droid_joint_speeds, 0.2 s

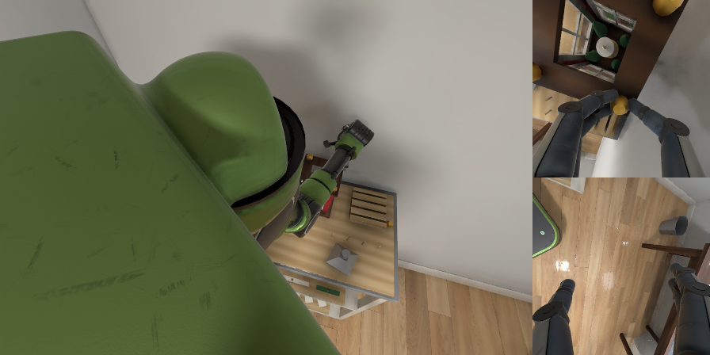R joints 21 -21 111 0 -105 0, 339 -316 111, 40 -15 -90, 85 -31 43, 126, tips 0 -75 146, 12 74 147, -12 74 147. L joints 29 24 75 -23 -68 -142, 575 541 208, -1 -3 -100, 43 90 -3, 14, tips 0 16 145, 12 -13 146, -12 -17 146. Torso joints 842. Base. Head 68 55. Camera 60 70 998, 22 54 -82, 93 -38 0

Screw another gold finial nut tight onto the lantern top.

[0.00, 0.00, 0.00, 0.00, 0.00, 0.00, 0.00, 0.000, 0.000, 0.000, 0.000, 0.000, 0.000, 0.000, 0.000, 0.000, 0.00, 0.01, -0.01, 0.01, -0.01, -0.02, 1.00, 0.000, 0.000, 0.000, 0.000, 0.000, 0.000, 0.000, 0.000, 0.000, 0.000, 0.000, 0.000, 0.00, 0.00, 0.00]
